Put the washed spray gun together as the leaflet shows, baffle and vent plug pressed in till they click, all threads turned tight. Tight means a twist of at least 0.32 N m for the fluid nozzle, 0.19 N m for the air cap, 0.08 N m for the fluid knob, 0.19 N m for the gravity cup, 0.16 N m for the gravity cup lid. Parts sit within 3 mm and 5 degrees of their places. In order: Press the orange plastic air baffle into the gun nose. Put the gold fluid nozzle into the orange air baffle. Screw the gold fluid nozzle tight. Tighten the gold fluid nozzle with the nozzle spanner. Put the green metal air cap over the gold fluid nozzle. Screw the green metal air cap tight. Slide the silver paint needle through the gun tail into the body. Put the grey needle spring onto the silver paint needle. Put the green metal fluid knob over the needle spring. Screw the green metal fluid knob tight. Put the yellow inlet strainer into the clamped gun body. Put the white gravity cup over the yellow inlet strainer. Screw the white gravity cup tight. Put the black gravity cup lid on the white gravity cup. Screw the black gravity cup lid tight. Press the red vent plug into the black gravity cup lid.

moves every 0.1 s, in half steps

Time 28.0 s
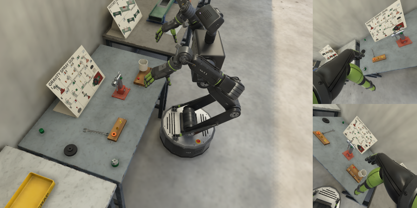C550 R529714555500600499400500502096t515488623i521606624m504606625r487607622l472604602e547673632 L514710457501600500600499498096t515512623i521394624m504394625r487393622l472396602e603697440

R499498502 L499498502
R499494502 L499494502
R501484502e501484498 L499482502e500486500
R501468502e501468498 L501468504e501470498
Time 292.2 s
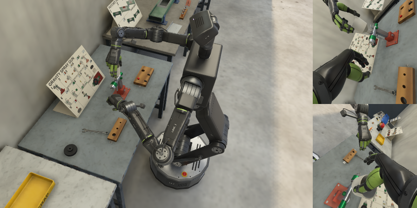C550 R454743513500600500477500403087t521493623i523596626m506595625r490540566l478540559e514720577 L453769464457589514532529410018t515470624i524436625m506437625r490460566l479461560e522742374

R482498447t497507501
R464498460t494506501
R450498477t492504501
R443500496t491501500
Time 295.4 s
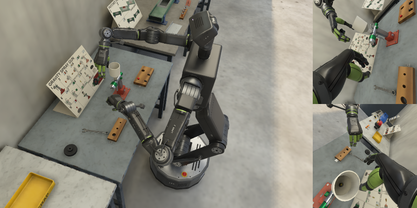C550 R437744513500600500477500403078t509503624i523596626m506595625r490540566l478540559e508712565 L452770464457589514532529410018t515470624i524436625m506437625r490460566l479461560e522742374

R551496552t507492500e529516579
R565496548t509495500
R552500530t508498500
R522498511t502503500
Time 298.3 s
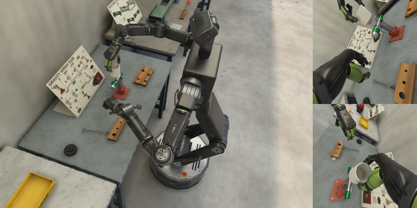C550 R448743524500600500440500420069t512505624i525588625m507589626r490540559l478540554e519717588 L447773458461591511544529415025t515473625i524433625m506433625r490460566l479461560e523743374

Rt501495500i499506500m500504500r500500502l500500502 L467520463500478492500t500506500i500494500m500494500
Rt502498500i499502500m499501500r500500504l500500503 L467518463501478490500t500501500i500499500m500498500
Rt502495500i499505500m499504500r500500504l500500503 L467516463503478490500t500507500i500494500m500494500
Rt502498500i500501500m499502500r500501503l500500503 L467518463502478492500t500501500i500499500m500499500
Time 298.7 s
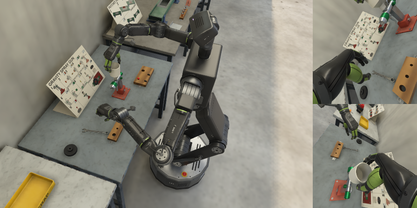C550 R448743524500600500440500420077t514500624i524593626m506593626r490540563l478540557e519717588 L439778450466594506559526424034t515478625i524428625m506428626r490460566l479461560e522744375

R504494501t501496500i500504500m500504500r500500502 L467518463502478492500t500507500i500493500m500493500
R504490501i500502500r500500502 L465518463503478490500t501501500i500498500m500498500
R505482504r500500502l501499502 L465518463503478490500t501507500i500493500m500493500
R507476506 L467518463502478492500t500501500i500499500m500499500
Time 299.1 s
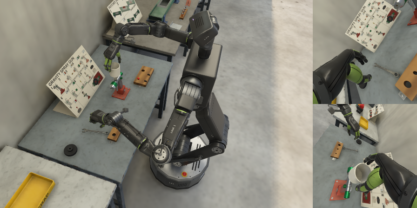C550 R448741524500600500440500420083t515498624i524595626m506596626r490540565l479539559e519716588 L431783441473596503573523435045t515483625i524423626m506423626r490460566l479461560e521747377

R516476517501504504500 L467518461500478492500t500508500i500493500m500493500
R528484533502508509500 L465516463500478492500t500501500i500499500m500499500
R543498552500510515500e549506562 L467518463503478490500t500508500i500493500m500493500
R556516566501512517500 L467516463503478490500t500501500i500499500m500499500
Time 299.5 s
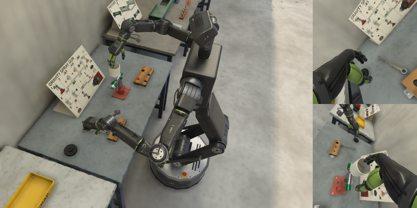C550 R455739532492600501436495424083t515497624i524595626m506596626r490540566l479539560e525715596 L424787433480598500584518448056t515488625i524418626m506417626r490460566l479461560e518749380

R563526577503516520500 L467516463503478490500t500508500i500493500m500493500
R566528580502516521500 L467518463502478492500t500502500i500499500m500499500
R566530580502516521500 L467520461500478492500t500508500i500493500m500493500
R571536592505518520500i499487503m498482502 L467518463500478492500t500502500i500499500m500499500
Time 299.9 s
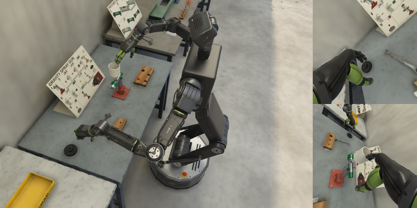C550 R466744546475597505429485431095t515498624i524607623m507609624r490540566l479539560e545721612 L415793423487599499592512464067t515494625i524412626m506412626r490460566l479461560e515751384

R580546606505520518500i498475507m497473504 L470512468500478492500t500508500i500492500m500492500
R569534591502518521500i500494501m499493500 L469512470502478492500t500503500i500498500m500498500
R558528573503516518500i500501500m500501500 L464518460502478492500t500507500i500493500m500493500
R548524556504514516500 L461524453503478490500t500503500i500497500m500497500
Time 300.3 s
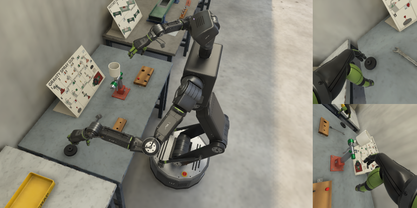C550 R480752565463592510424476440081t515497624i524594626m506593625r490540566l479539560e574722621 L409795418493600499597507477076t515499625i524408626m507408626r490460566l479461560e508752390

R538518542502510513500m501502500 L464522458503478490500t500506500i500494500m500494500
R527512529502506509500 L470516466502482492500t500503500
R517506520501504504500m500501500 L478510475499486496500t500503500i500496500m500496500
L488504484499490498500
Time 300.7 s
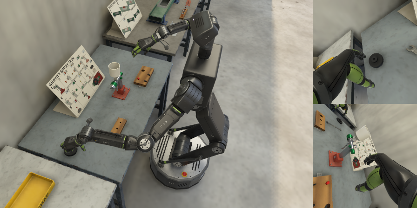C550 R486755572457589513423471444083t515497624i523596626m506595625r490540566l479539560e588719622 L402800410500600500600500491089t515505625i524401626m507401626r490460566l479461560e502751396

L494502492
L499500498500498500500
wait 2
L502496499
hold
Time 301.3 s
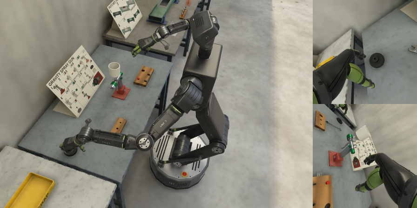C550 R486755572457589513422471444083t515497624i523596626m506596625r490540566l479539560e588719622 L402801409500600500600500493090t515506625i524400626m507401626r490460566l479461560e501751397

hold
R501498498 L502496501
hold
L502496501
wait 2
B501500500
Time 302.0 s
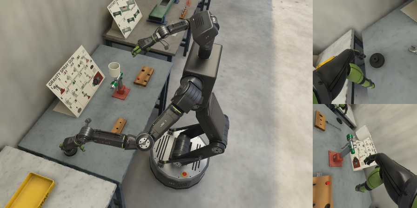C550 R485755571457589513422471444083t515497624i523596626m506596625r490540566l479539560e587719622 L402800409500600500600500493090t515506625i524400626m507401626r490460566l479461560e501751396

B509500497
B520499494
R495502503 B528499492
B526499493
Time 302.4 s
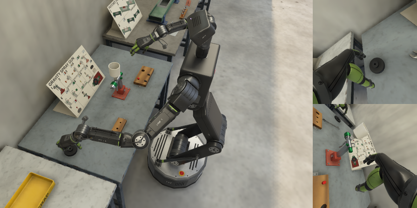C550 R481754575457589514422471445083t515497624i523596626m506596625r490540566l479539560e582719625 L395800414500600500600500491090t515506625i524400626m507401626r490460566l479461560e492751400

B516500496
hold
hold
hold
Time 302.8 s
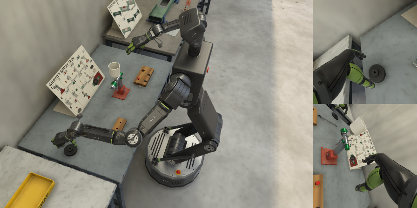C550 R477755577457589514421471445083t515497624i523596626m506596625r490540566l479539560e580719626 L389800417500600500600500491090t515506625i524400626m507401626r490460566l479461560e489751401

hold
hold
hold
hold
